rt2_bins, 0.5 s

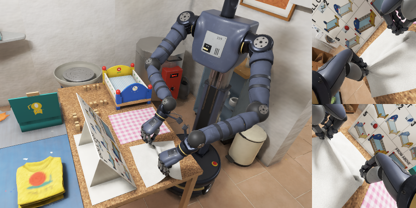R 580 25 50, 1 0 -100, 99 -13 1, 0, tips 15 42 122, 21 50 125, 5 47 124, -12 51 122, -28 53 109. L 643 180 49, 1 0 -100, -79 61 -1, 0, tips 15 -33 124, 22 -46 124, 4 -46 125, -13 -47 122, -28 -49 109. Base. Camera 1194 518 859, -64 -51 -58, -68 73 11

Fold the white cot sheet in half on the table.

0 129 128 133 128 128 130 255 128 132 126 128 126 127 128 127 127 128 128 128 128 128 128 128 127 135 127 126 130 255 128 128 128 128 128 128 128 128 128 128 128 128 128 128 128 128 128 128
